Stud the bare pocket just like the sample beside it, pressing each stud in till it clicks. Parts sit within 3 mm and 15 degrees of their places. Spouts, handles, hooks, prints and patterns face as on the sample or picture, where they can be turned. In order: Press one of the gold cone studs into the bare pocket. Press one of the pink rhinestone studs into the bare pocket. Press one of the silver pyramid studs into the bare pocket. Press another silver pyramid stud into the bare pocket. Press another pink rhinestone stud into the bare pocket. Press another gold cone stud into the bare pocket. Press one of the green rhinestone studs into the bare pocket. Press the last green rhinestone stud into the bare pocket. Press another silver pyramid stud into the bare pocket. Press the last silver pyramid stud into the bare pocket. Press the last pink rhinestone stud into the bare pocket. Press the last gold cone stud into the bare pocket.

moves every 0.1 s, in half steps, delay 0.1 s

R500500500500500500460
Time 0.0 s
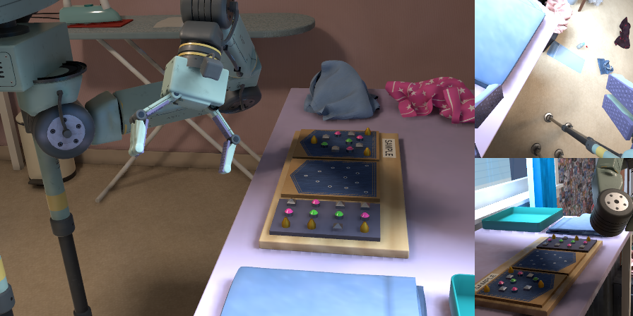C524 R473584439481580444410462477120e491589546

R503502508502496498460
R512504520501488496460
R522506541503480493460
R533510561504474491460
R540512576506470491460
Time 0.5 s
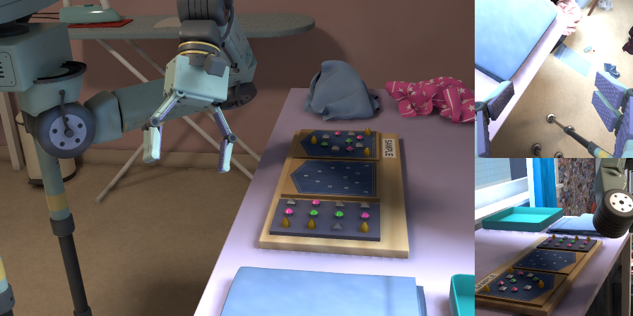C524 R477585447492582444413467464090e487588555

R546512583506470491460
R549514591506470489460
R549516591506470489460
R547516589506470491464e448520562
R547514591506470491500
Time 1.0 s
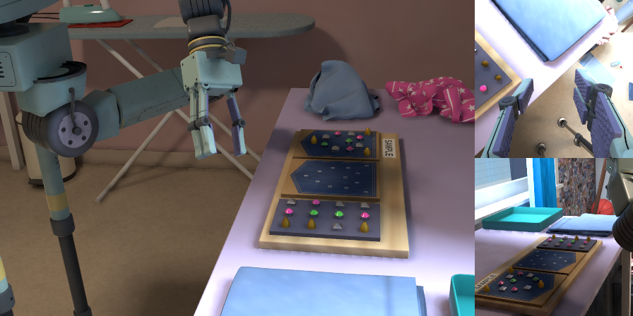C524 R489589470515585449423477440044e473592574

R547514589506470491500
R547514589506470489500
R546514587506470489500
R547514589506470491500
R547514589506470491500
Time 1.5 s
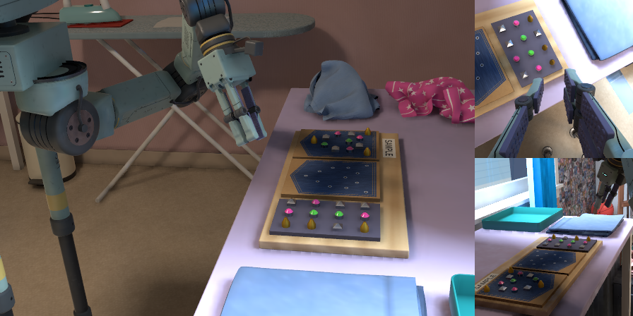C524 R501593494535584460441486420026e458597586

R547514589506470489500e450520527
R547514589508470488500e454520525
R547514591508470490500e455516522
R544512584506470491500
R540512576506468489500
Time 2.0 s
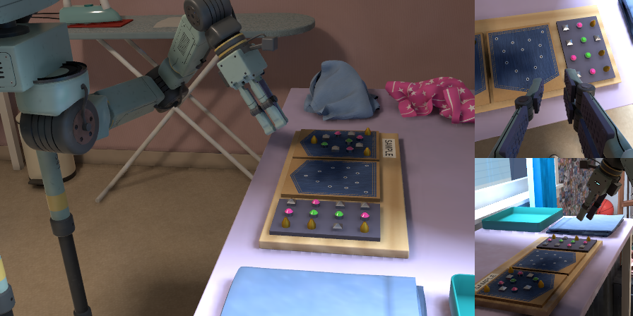C524 R513597518551582476464495407026e445602593

R530510555506472489500
R521506537504478491500
R509502519503488495500
hold
hold
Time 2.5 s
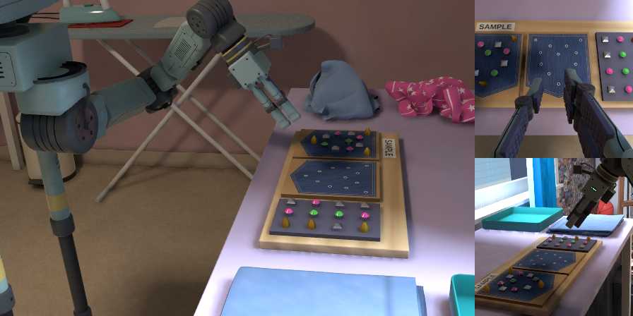C524 R518598527559580488479500402026e441603595

hold
hold
R502502487501500506500e508472499
R503504471502500512500e516442497
R503506451503500518500e542432484
R504510434504500524500e564436470
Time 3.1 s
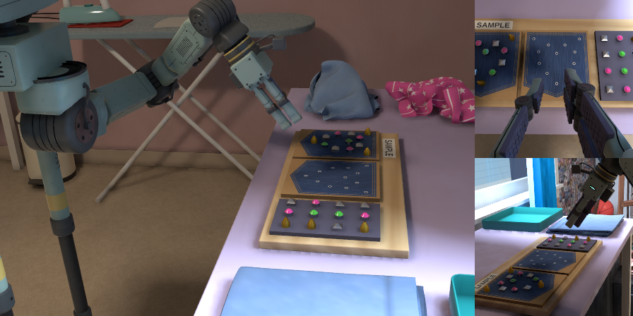C524 R518599523554583489479500402026e445593594

R506514422505500526500e566420462
R507518415507500525500e569420453
R507522413506500523500e575444444
R506528411504502524500e580468435
R507532413504502524500
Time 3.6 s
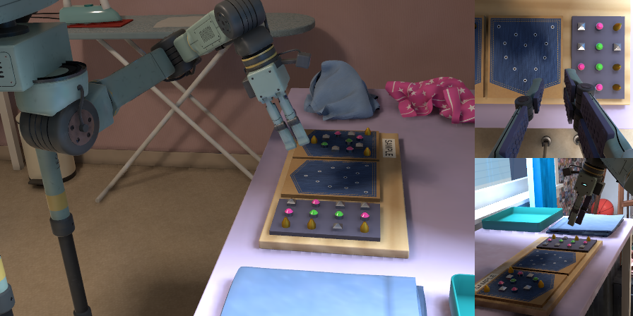C524 R520603502535594493479500402026e464577580

R506536411504500524500
R507542413504500524500e562476426
R507548413504500524500e555472423
R506544422506500523500e551484424
R505538436504500522500
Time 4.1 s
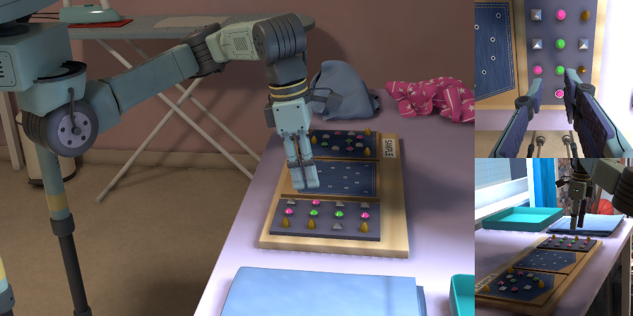C524 R522614479513599498479500402026e481572560

R502528455503500518500
R501518473503500514500
R500508488
hold
R500500500
